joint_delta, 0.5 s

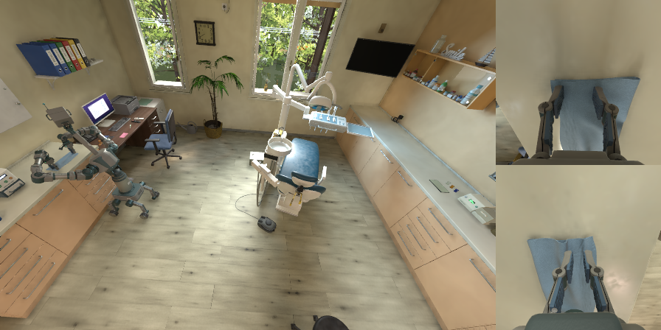R joints 143 29 -90 100 -62 100 -15, 487 -84 938, 4 0 -100, -100 3 -4, 16. L joints 145 43 -96 104 -62 100 -33, 497 184 915, 0 0 -100, 100 -8 0, 46. Torso joints 101. Base. Camera -1644 1514 2419, 0 -74 -68, -100 -5 6

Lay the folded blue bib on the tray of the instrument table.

R476510492535480476511500 L498499499499499499499499
